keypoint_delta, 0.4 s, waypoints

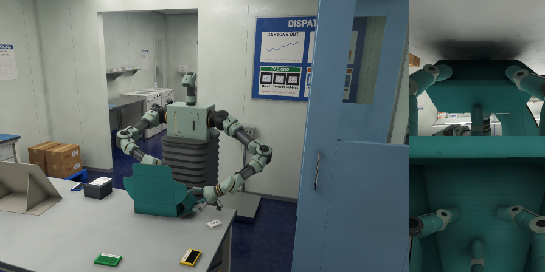R -257 799 1485, 1 100 0, 68 0 73, 56, tips 0 -37 147, 32 19 146, -29 18 146. L -53 757 1456, -84 51 18, 6 43 -90, 77, tips 0 51 147, 42 -20 146, -36 -20 146. Base. Camera 1619, 0 26 97, 100 -1 0

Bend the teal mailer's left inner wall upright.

R501511502488499493506499511t500500500i506504502m486500503 L500499500499496504501500496t500496500i496498500m498498500 B500500500
